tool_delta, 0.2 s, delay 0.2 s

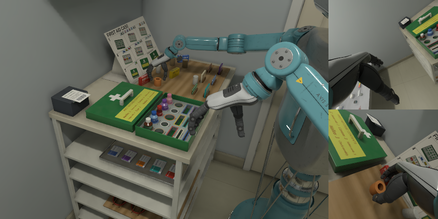R -8 628 1257, 0 100 0, -100 0 2, 53, tips 14 13 125, 21 80 126, 4 80 125. L 146 388 502, 0 100 0, 99 0 -12, 96, tips 15 12 123, 21 -106 124, 4 -106 125. Base. Camera 680, 2 55 83, 100 -4 0

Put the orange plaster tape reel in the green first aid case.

R500500511500500500500t500500500i500500500m500501500 L500500500 B500500500
